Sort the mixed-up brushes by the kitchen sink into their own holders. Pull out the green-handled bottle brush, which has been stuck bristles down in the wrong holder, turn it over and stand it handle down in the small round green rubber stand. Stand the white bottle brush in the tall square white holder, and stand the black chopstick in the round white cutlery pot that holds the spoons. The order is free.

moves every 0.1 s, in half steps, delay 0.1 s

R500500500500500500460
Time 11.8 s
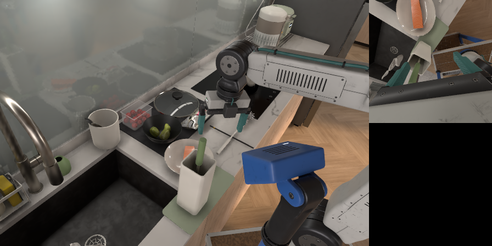C541 R539626390500600500599500515110

R502500499496502501460
R503502495490504500460
R505506491481508502460
R506508485468514505500
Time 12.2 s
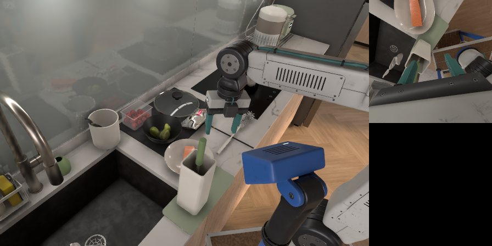C541 R540626389499600494599501513057

R506506482457518506500
R503504485446522509500
R499500493442526510500
R495498504439526510500
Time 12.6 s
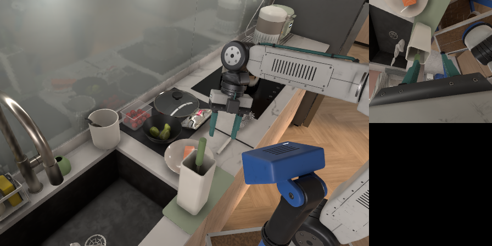C541 R541627386492594466600508499056

R494498512437526511500
R492500516439526513500
R490506510441526516500
R490516503441526519500
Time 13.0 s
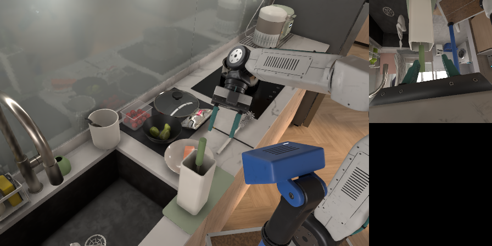C541 R539627388470562427595511471056

R489524493442528520500
R488532484445530518500
R489530483451528516500
R491526489460526514500
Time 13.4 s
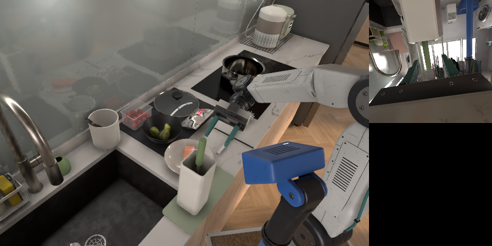C541 R537633386446521418584506446056

R494518492471520508500
R496510495481514505500
R499506498491508502500
hold
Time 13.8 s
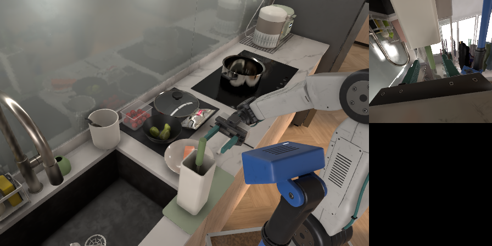C541 R535636385435502424576500435056

R502500499500500500500
hold
R500500500
R495502497
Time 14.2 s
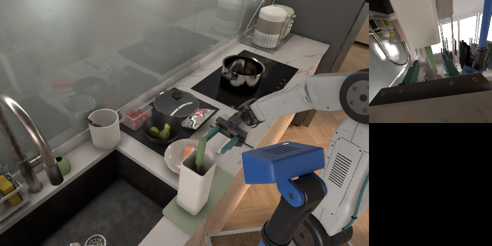C541 R536637385434501425575499434056

R488502489
R478504479
R467508468
R462510461
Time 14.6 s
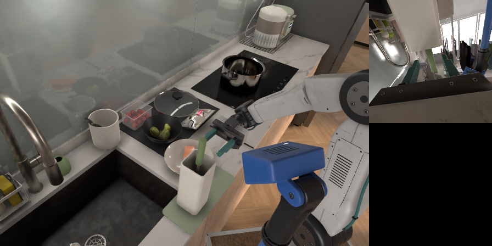C541 R532638382434501425575499434056

R465510459
R473508466
R480506478
R488504489
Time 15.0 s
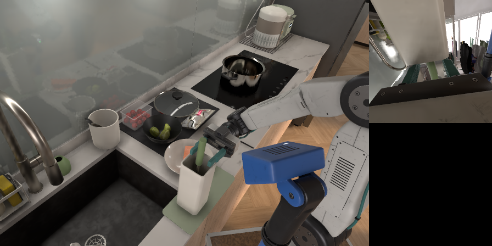C541 R524640374434501425575499434056

R496500495
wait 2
R500500500500500500460
R500500500500500500460
R500500500500500500460
hold
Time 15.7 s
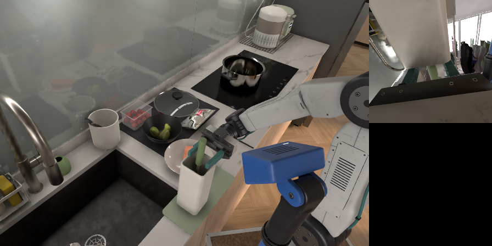C541 R523640373434501425575499434056

hold
R500500500500500500471
hold
hold
hold
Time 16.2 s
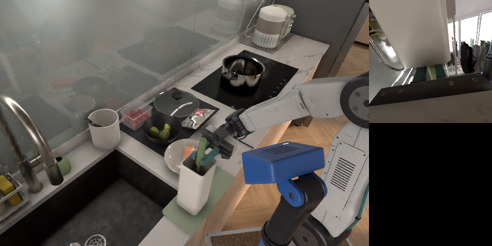C541 R523640373434501425575499434020

hold
hold
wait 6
R500492500
R500480500
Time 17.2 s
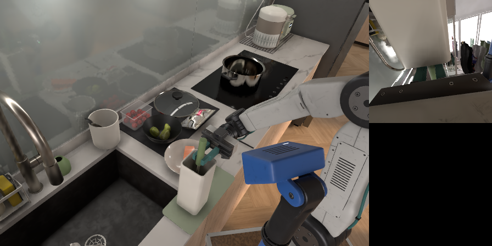C541 R523640373434501425575499434020

R500458503
R498432504500500503500
R498406501
R500386500
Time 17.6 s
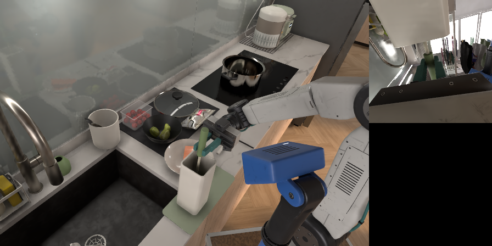C541 R523628373434501425575500434020

R500376500
R500372500
R500372500
R499376498
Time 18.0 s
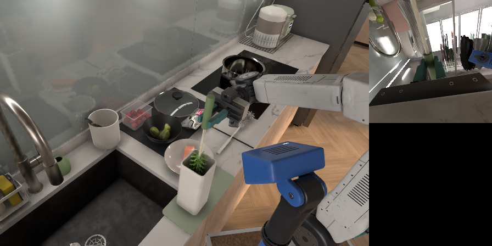C541 R523604373434501425575500434020

R485392494513500497500
R467414488535500493500
R450446491547502491500
R442476498549506491500
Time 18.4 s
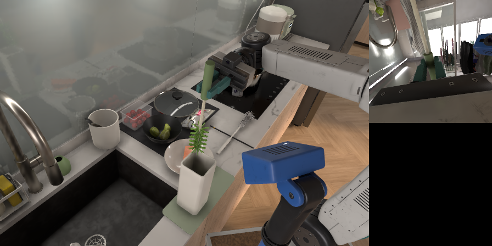C541 R518578371435518426576508435020

R430516515553512493500
R417554530559516497500
R411584540560516498500
R415598544558514500500
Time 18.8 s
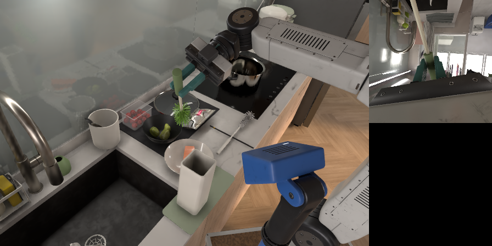C541 R501584376431548446571532438020

R421606545560510501500
R425610544564504500500
R433608541567500501500
R435606537568496502500
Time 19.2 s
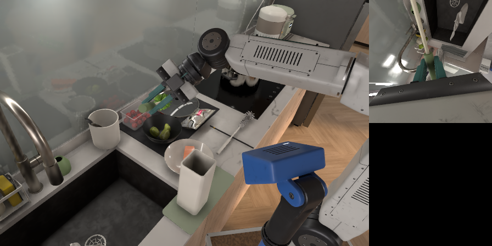C541 R484607385428566478568559456020

R435596534569492504500
R435584534569488504500
R434570532569486507500
R429558533567486511500
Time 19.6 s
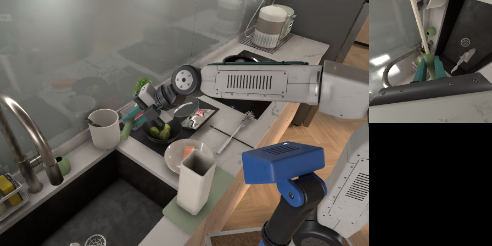C541 R469626393427567508567574497020

R422550531567484511500
R417542527566482512500
R410538528565482515500
R404534527565482517500
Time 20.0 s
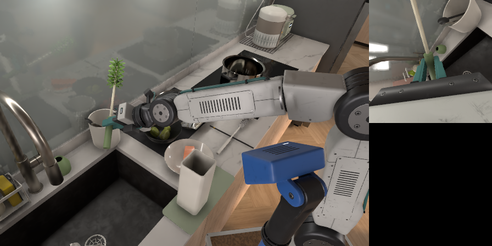C541 R451635400419551529558570542020

R397536528563480522500
R394542533561480526500
R395554535558480528500
R401564530556478529500
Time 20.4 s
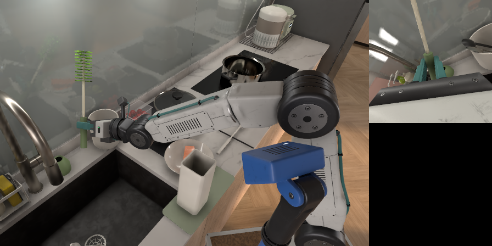C541 R430641405409525533541552575020

R420570518549478530500
R443572505540478527500
R465558497528482519500
R482540496517488512500
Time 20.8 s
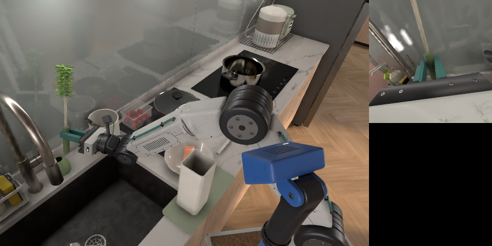C541 R411656409402491519516524596020

R493520498508494507500
R497510500502498503500
hold
R502504499
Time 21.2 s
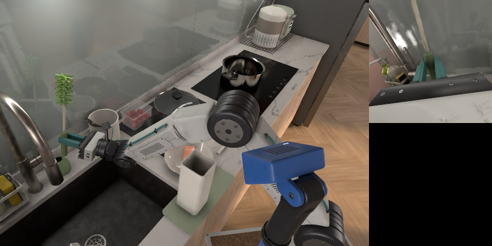C541 R409660408402485514511519598020

hold
R500500500
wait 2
R485506497
R471514492
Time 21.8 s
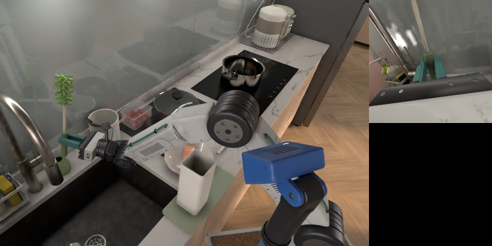C541 R409660408402485514511519597020

R470522491
R478522495
R488520497502500499500
R497514500
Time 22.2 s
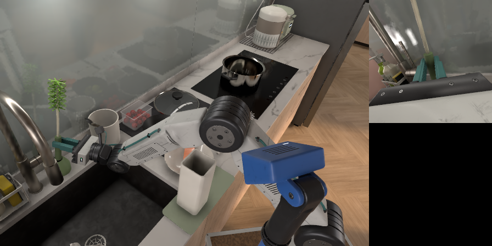C541 R403665407402485514511519597020

R504510505
R509506508
R507506505
R502512503
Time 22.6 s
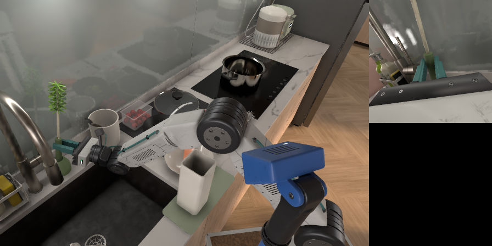C541 R403667408402485514511519598020

R500518500
R499524498
hold
hold
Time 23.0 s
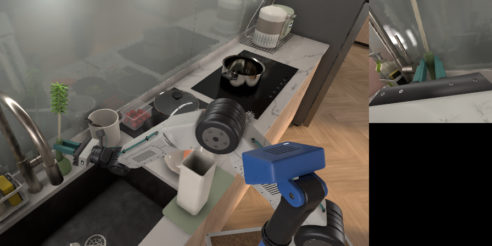C541 R403668408402484514511519598020

hold
R500504500
R500498500502500496500
R498496497510498490500
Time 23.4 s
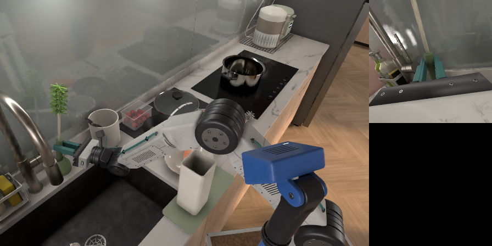C541 R403669408402485514511519598020

R496496495518498481500
R495496494521498478500
R495498494521498481500
R496498495513500487500
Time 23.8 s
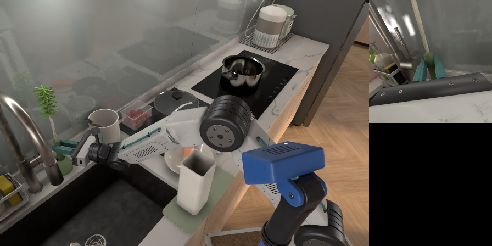C541 R402669407401495512511506599020

hold
hold
hold
R499508498
R499518498
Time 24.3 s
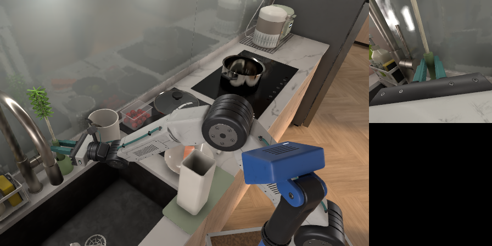C541 R401668406401500512512500599020

R499532498
R500544500
R500546500
R500546500
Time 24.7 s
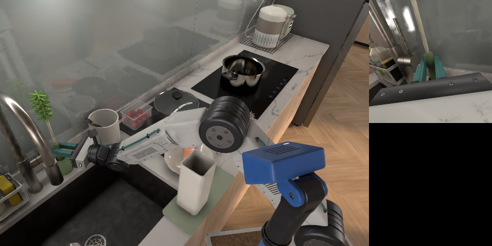C541 R401672406401499512512500599020

R500542500
R500536500
R499528498
R499522498
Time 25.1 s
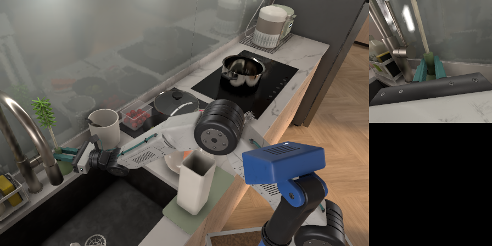C541 R401678406401499512512500599020

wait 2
R500510500500500497532
R500504500
R500502500
hold
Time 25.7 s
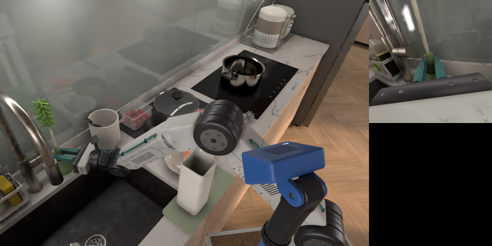C541 R401679406401499512512500599020

R502500499
hold
R513498497
R528498496
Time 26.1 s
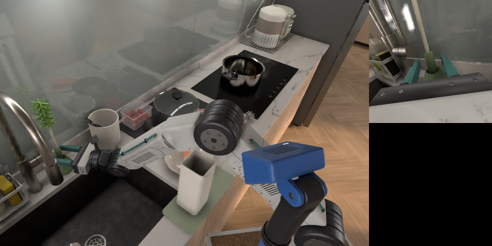C541 R402679406401500512512500599052

R545490495
R557482495498500497500
R558470500490506485500
R558462505483514472500
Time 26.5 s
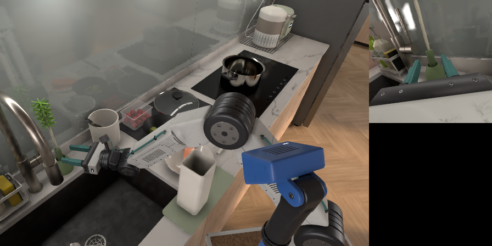C541 R411677405401501512512500599052

R573458511476520463500
R589462522470526455500
R602470542472530458500
R611484563474532464500
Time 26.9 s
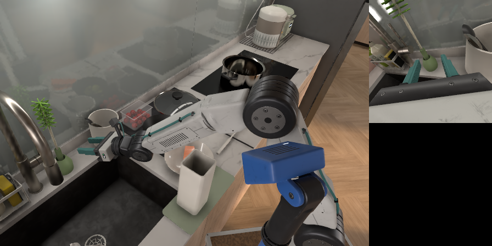C541 R427668408407530523528513595052

R614492573476532470500
R614494576477532475500
R615498575479534476500
R618500575480534478500
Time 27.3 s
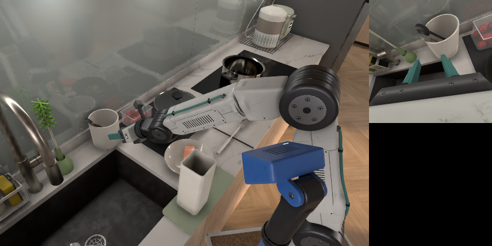C541 R455666424427557537556521580052

R619500569481532482500
R622500567481532482500
R625500561481534482500
R627500557480534485500
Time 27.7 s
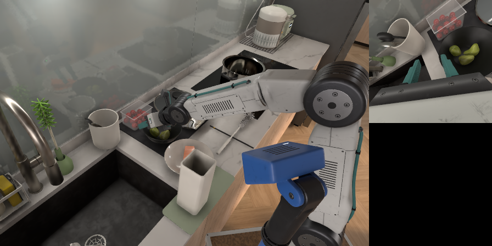C541 R482666438446573542577522560052

R628502552480536485500
R630504548478536485500
R630506542478536485500
R631508539476538486500
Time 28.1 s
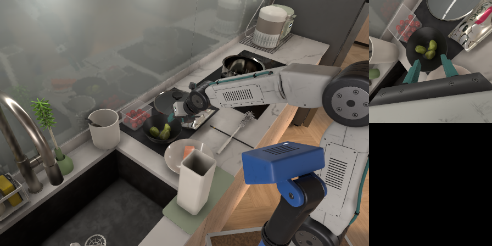C541 R511666448466585541592521533052

R631510539474540487500
R629514541474542487500
R626516543474544490500
R624520547473544491500
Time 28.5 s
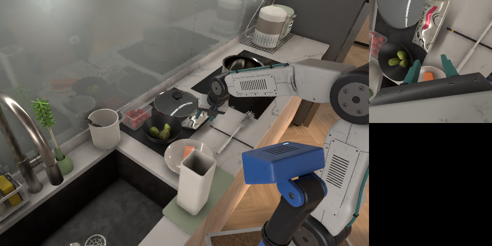C541 R540669456485594531599516500052

R619526556471542492500
R611532563472542494500
R608536562475542497500
R606538559476540499500
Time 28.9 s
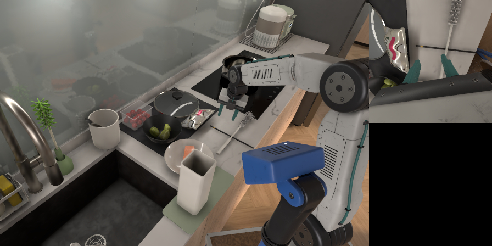C541 R566674468496599512593508465052

R594534548477534500500
R578528538482526499500
R554518523489518499500
R533512512493510501500
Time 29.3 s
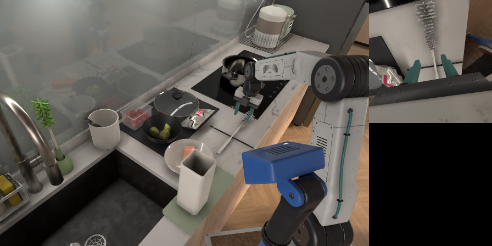C541 R585681477497600497583501444052

R515504506497506500500
hold
hold
hold
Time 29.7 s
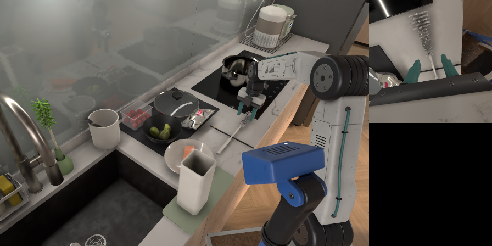C541 R588682478497600495580500440052

R498508501
R498518501
R497536502
R498548504
R500554503
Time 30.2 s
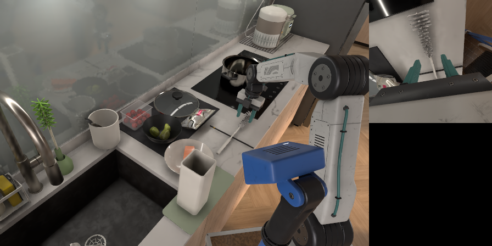C541 R588686479497600495580500440052

R498548501
R498536501
R500522500
R500510500
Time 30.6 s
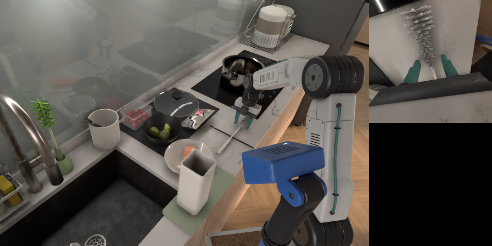C541 R587697479497600495580500440052

hold
hold
hold
R502500499500500500460
R502500499500500500460
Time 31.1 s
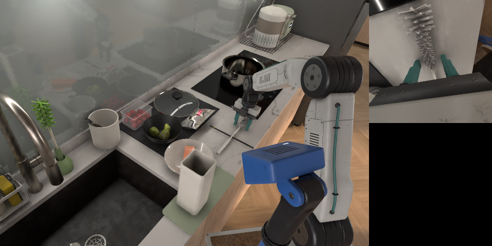C541 R587698479497600495580500440052

R500500500500500500460
hold
R500500500500500500460
R500500500500500500476
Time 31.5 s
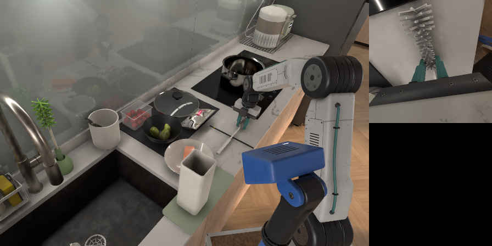C541 R587698479497600495580500440024

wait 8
R500492500
R500480500
R498460494500494503500
R496440482496484508500
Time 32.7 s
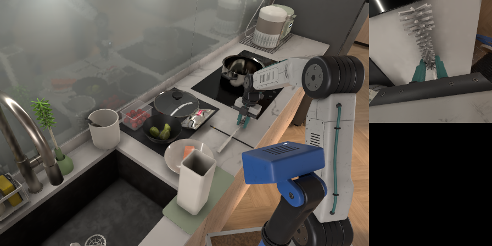C541 R587696479497600495580500440024

R492420468494470515500
R488404453495454522500
R479398445498446530500
R467398439500442536500
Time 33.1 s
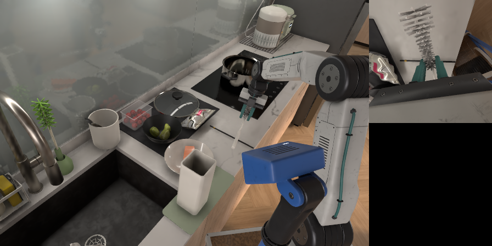C541 R585677471485598490593511465024

R455398436504442538500
R442396436508444539500
R433398438512446541500
R429402436515448542500
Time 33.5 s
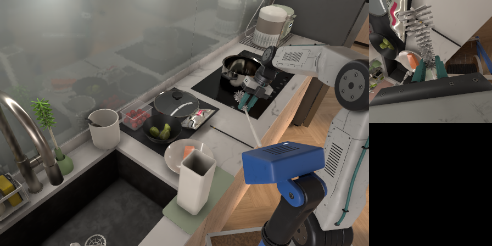C541 R574654457463592484592538508024

R427404433519450541500
R427404430519454541500
R430404428522456541500
R432404427524456543500
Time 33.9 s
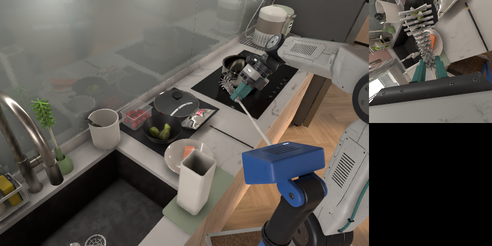C541 R560635444446582480571557542024

R436404423524456543500
R438406419526458543500
R444406414528460544500
R449408410528458544500
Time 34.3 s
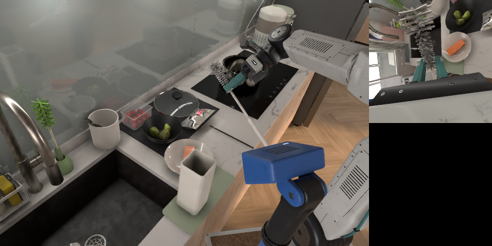C541 R544611425428564474526561575024

R454410406529458546500
R457410401529458546500
R462414397529458549500
R468424398529458549500
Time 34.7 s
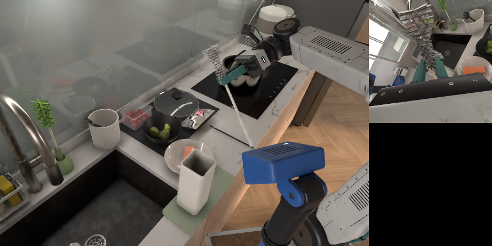C541 R534591403419545461481542589024

R468436398524458547500
R467452401521456542500
R465476411515456539500
R459500420509458531500
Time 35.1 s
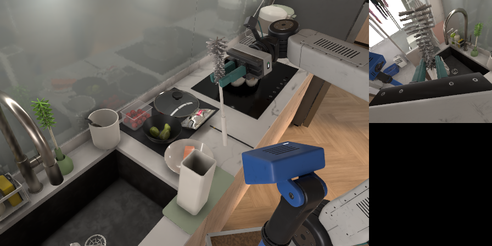C541 R527579381423527442443513581024

R463510437503466520500
R475510459502478512500
R485508478501488507500
hold
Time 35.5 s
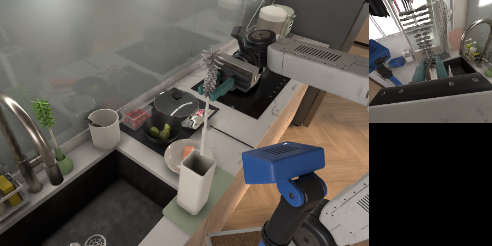C541 R520580369434518427426501567024

R499500498500498500500
hold
R500500500
R500506500
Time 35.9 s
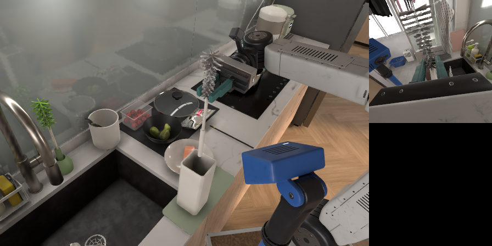C541 R520580369436518426424500566024

R498516501
R498534501
R497556500
R497574500
